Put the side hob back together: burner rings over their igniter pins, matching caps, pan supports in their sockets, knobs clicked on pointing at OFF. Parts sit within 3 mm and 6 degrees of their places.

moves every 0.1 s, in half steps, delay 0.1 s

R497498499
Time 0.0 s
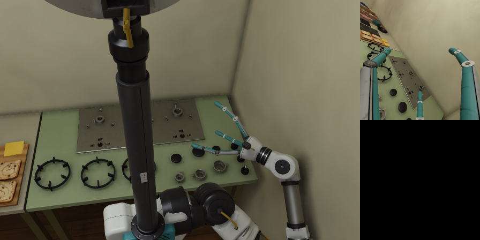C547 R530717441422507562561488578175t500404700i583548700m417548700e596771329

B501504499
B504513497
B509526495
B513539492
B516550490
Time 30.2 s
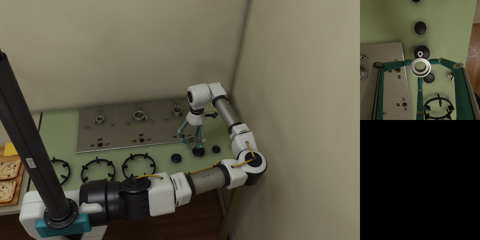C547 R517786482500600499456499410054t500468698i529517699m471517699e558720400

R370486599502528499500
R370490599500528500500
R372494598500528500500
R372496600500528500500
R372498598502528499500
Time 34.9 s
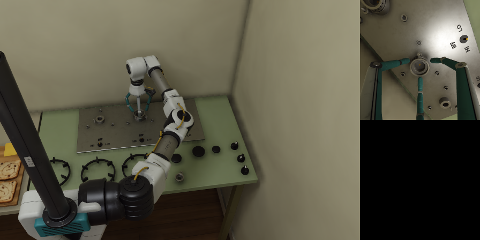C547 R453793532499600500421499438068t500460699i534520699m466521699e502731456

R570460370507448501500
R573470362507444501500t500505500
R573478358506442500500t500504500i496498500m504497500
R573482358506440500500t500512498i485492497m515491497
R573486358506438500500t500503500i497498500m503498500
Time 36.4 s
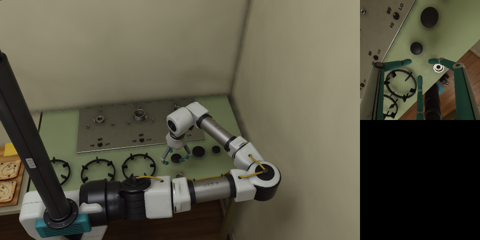C547 R498784452493599515529517406055t500466700i529517700m471517700e563707376

R534514430506468498500
R518510460
hold
hold
hold
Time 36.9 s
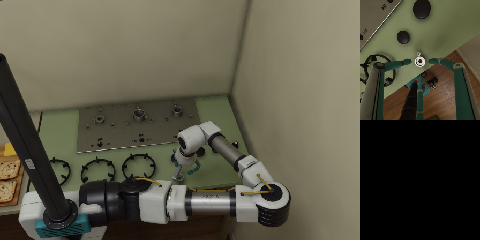C547 R505786438491598518549520415055t500466700i529517700m471517700e562696355

hold
hold
R493514509489500494500
R488534518478500489500
R483554522471498486500
R487562521472500485500
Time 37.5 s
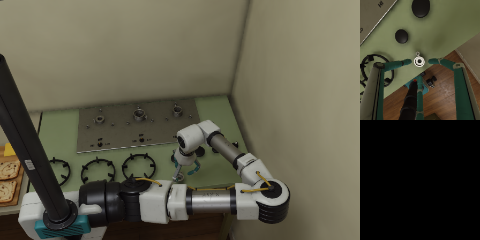C547 R505788438493599513549514414055t500466700i529517700m471517700e563698361

R489554511480500489500
R494540502
R497524497
hold
hold
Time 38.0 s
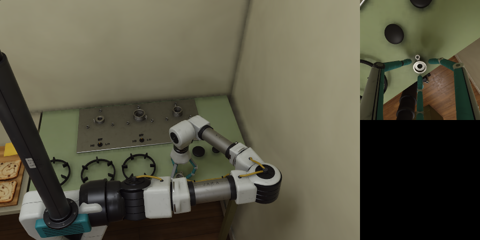C547 R504799440500600499550499413055t500466700i529517700m471517700e563708378

R497498499t500502500i498499500m502499500
Rt500506499i494496499m506496499
Rt500502500i498499500m502499500
R497498499
Rt500502500i498499500m502499500
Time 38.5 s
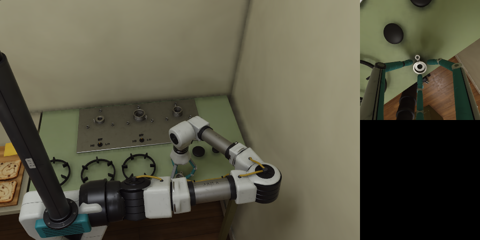C547 R504800440500600499550499413049t500469700i526515699m474515699e563708378

Rt500505500i496498500m504498500
Rt500505500
Rt500505500i496498500m504498500
Rt500504500i496498500m504498500
Rt500508498i491495498m509495498
Rt500521493i474485490m526485490
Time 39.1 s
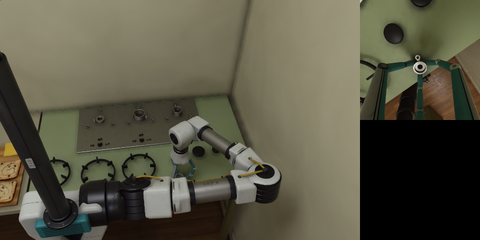C547 R504800440500600499550499413037t500476700i522513700m478513700e563708378

Rt500532487i461477481m539477481
Rt500527489i465479483m536478483
Rt500524491i467480485m533479484
Rt500522493i468481486m532479486
Rt500525492i464480484m536477483
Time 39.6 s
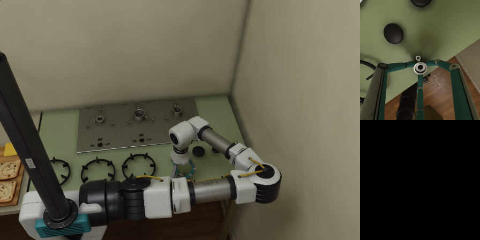C547 R504800440500600499550499413034t500479698i520512699m479513699e563708378

Rt500527491i463479483m538476482
hold
Rt500526491m536478483
R494484500500494500500t500525491i464480483
R486462508500486500500
R465440525500470500500
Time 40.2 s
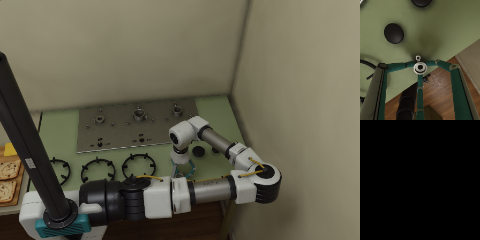C547 R504799441500600499551499414033t500479698i520512699m479513699e563708378

R435430553500454500500t500526491m538478482
R406434575500440500500
R388446591500432500500
R382458596500428500500
R378466598503426501500e423566659
